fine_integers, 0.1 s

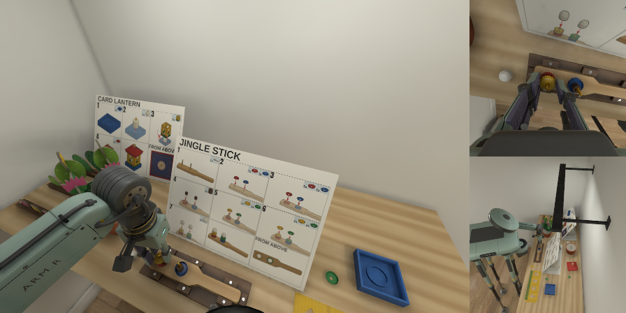R 455 193 58, 0 0 -100, -16 -99 0, 29. Base. Camera 242 0 545, 78 0 -62, 0 -100 0
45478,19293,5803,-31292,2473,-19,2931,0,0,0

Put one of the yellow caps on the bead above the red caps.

45478,19293,5603,-31286,2475,-25,4248,-10,23,0
